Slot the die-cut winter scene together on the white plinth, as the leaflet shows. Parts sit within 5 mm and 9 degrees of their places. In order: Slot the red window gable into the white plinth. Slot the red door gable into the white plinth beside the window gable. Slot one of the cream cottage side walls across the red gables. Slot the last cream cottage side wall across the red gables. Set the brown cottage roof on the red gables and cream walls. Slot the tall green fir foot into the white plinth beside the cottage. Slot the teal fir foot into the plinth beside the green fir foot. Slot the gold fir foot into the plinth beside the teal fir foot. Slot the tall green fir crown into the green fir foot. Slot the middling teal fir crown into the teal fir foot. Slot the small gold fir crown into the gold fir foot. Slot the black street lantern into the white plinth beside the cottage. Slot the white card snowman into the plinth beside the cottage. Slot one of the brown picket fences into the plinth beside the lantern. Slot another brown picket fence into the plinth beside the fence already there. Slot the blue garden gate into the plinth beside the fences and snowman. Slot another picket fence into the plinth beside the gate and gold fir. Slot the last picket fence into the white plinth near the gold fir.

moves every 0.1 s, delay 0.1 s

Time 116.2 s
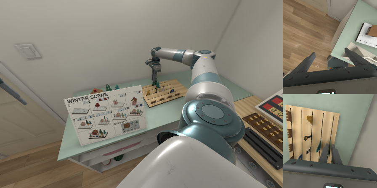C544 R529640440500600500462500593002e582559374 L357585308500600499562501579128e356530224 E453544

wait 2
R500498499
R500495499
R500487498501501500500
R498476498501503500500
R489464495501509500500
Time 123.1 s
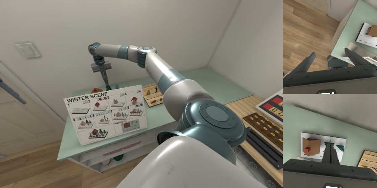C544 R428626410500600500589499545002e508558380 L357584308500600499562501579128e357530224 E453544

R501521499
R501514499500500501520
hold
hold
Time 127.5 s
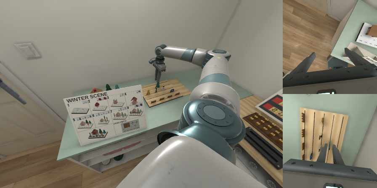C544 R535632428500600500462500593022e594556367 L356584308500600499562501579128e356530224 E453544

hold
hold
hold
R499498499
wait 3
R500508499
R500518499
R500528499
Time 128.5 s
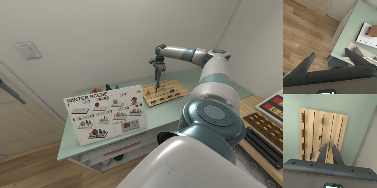C544 R535633428500600500462500593022e594556367 L356584308500600499562501579128e356530224 E453544

R500531498
R500526498
R500518498
R500508499501500501500
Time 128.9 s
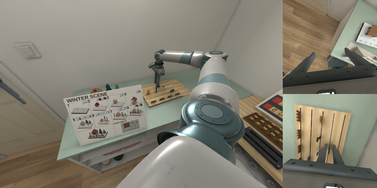C544 R535643428500600500462501593022e593558368 L356584308500600499562501579128e356529224 E453544

hold
hold
R500499499500500500478
hold
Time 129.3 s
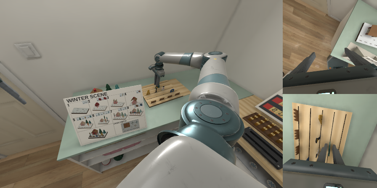C544 R535645428500600500462500593022e593558368 L356584308500600499562501579128e356530224 E453544

hold
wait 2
R500498499
R500496499
R499487498500501500500
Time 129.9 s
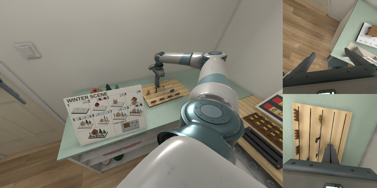C544 R535645428500600500462500593002e593558368 L356584308500600499562501579128e356530224 E453544

R497477498501503500500
R489467497501509500500
R480462496500515500500
R468462494500520500500
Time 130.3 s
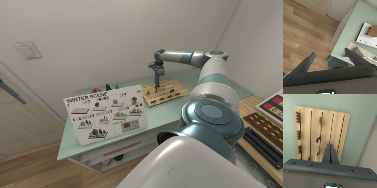C544 R533637428500600500468500595002e593557368 L356584308500600499562501579128e356530224 E453544

R459466493500522500500e475494515
R453470493500523500500
R451474492500524500500
R449476491500524500500
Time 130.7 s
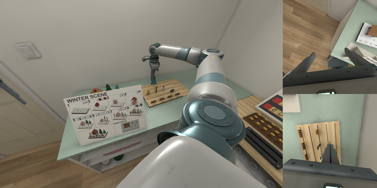C544 R520627426500600500493500600002e585556372 L356584308500600499562501579128e356530224 E453544

R448478491500523500500
R447480491499523500500
R447482491499523500500e457494516 Le501502503
R447483491500523500500
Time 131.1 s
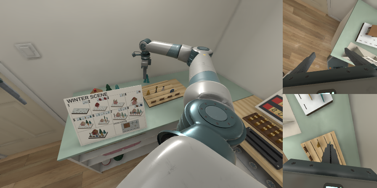C544 R503620424500600500520500598002e572555378 L357584308500600499562501579128e356530224 E453544

R446483491501523500500
R446483491501523501500
R446484491500523501500
R446484491500524501500
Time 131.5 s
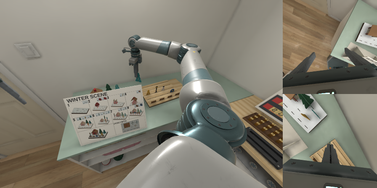C544 R485615422500600500545500589002e558552382 L357584308500600499562501579128e357529224 E453544

R446485491500524500500
R446486491500523500500
R445487491500523500500e445492503
R445490491501523500500
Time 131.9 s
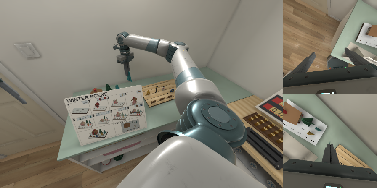C544 R467610419500600500567500574002e542550384 L357584308500600499562501579128e357529224 E453544

R446494491501523500500
R452503492501521501500
R459511493501519501500
R474517495500514501500
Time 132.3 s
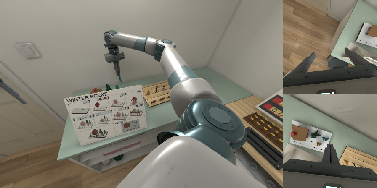C544 R450610417500600500584500554002e527550383 L357584308500600499562501579128e357529224 E453544

R486518496500509500500
R496513498
hold
R500501499
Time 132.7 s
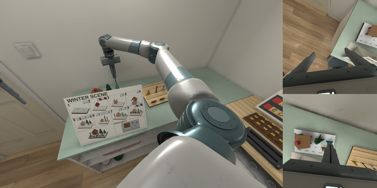C544 R445615416500600500589500545002e523552383 L357584308500600499562501579128e357529224 E453544

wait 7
R501499498
hold
hold
hold
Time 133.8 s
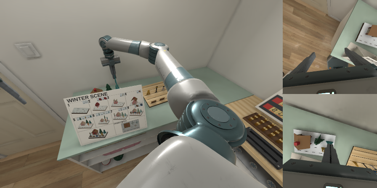C544 R444616416500600500589500545002e523552383 L357584308500600499562501579128e357529224 E453544

R501501499500501500500
R502504499
R502508499
R501511499
R501516498
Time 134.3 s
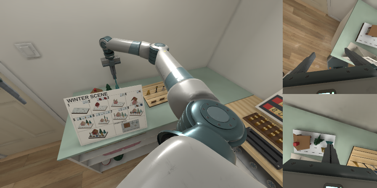C544 R445618416500600500590500544002e524554383 L357584308500600499562501579128e357529224 E453544

R500520498
R500523498e497509499
R500523499
R500520499
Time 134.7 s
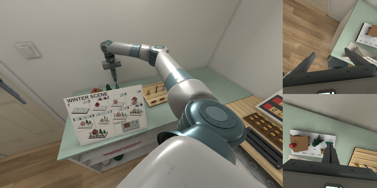C544 R445625416500600500590500544002e524557383 L357584308500600499562501579128e357529224 E453544

R500515499
hold
hold
R501500498
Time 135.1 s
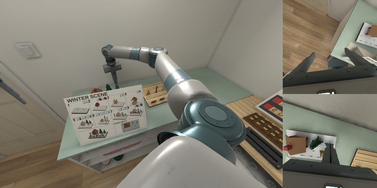C544 R445630416500600500590500544002e524558383 L357584308500600499562501579128e357529224 E453544

hold
hold
R500499499
R500501499
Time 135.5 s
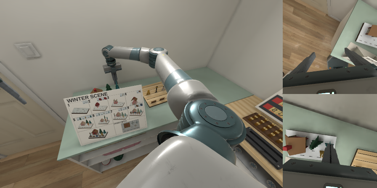C544 R445630416500600500590500544002e524559383 L357584308500600499562501579128e357529224 E453544

R500505499
R500510499
R500514499
R500517499
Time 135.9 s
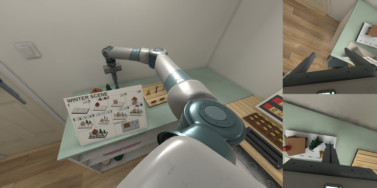C544 R445632416500600500590500544002e523560383 L357584308500600499562501579128e357529224 E453544

R500518499
R501517499
R501513498
R500507498500500500520
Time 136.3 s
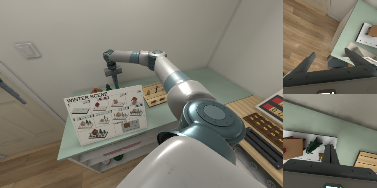C544 R445639416500600500590500544002e523563382 L357584308500600499562501579128e357529224 E453544

hold
hold
hold
hold
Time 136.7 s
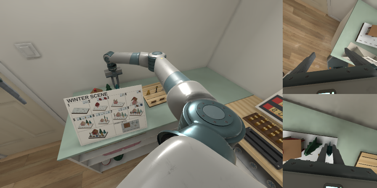C544 R445640416500600500590500544022e523564382 L357584308500600499562501579128e357529224 E453544

hold
R501498499
R501497499
R501491499
R500481499
R500468499
R501456498501499500500e499479501
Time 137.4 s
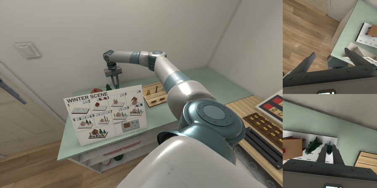C544 R445635416500600500590500544022e523562382 L357584308500600499562501579128e357529224 E453544

R506454497501495500500e503476502
R516462496500489500500e513482502
R525476494500483500500e524491502
R533487493500479500500e529496503
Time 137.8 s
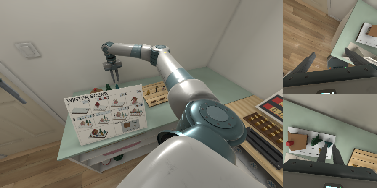C544 R449622416500600500585500553022e528555384 L357583308500600499562500579128e357529224 E453544

R537495493500477500500
R539500493500476500500
R539502492499476500500
R539504492499477500500
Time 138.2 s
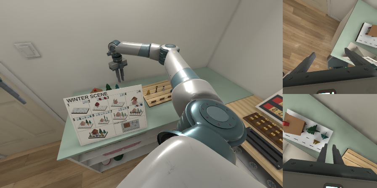C544 R461622414499600501567500574022e542555384 L357583308500600499562501579128e357529224 E453544

R539504492500477499500
R539505492500477499500
R538505491500476499500
R538505491499476500500
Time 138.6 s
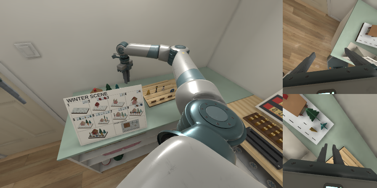C544 R474624411500600501545500589022e554556382 L357583308500600499562501579128e357529224 E453544

R538505492500477500500
R539505492500477500500
R539506492500477500500e534499491
R539506492500477500500
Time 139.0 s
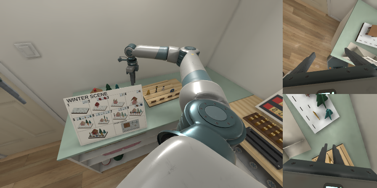C544 R486626409499600501519500598022e567557379 L357583308500600499562501579128e357529224 E453544

R538507492500477500500
R538507491500476499500
R538508491500476499500
R537509492500477499500
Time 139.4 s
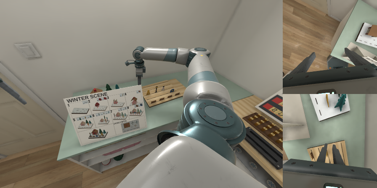C544 R499629407500600501492499600022e578557375 L357584308500600499562501579128e356530224 E453544

R535511493500478500500
R532513493500479500500
R525513494500483500500
R516514496500488500500
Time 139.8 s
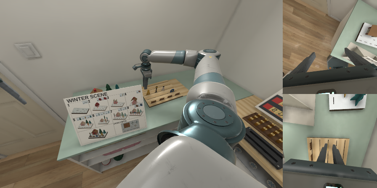C544 R509634405500600501468499595022e588557371 L357584308500600499562501579128e356530224 E453544

R508512497500493500500
hold
hold
hold
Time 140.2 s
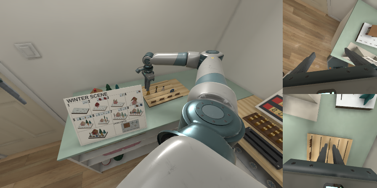C544 R511637404499600500462499593022e589558370 L357584308500600499562501579128e356530224 E453544

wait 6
R499499499
hold
hold
hold
R500508499
R500518499
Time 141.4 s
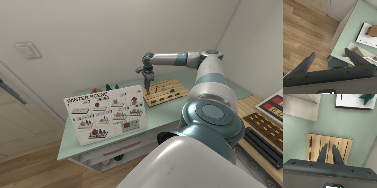C544 R511637405499600500463499593022e589558370 L357584308500600499562501579128e356530224 E453544

R500528499
R499532499500500500500
R500527498
R500518498
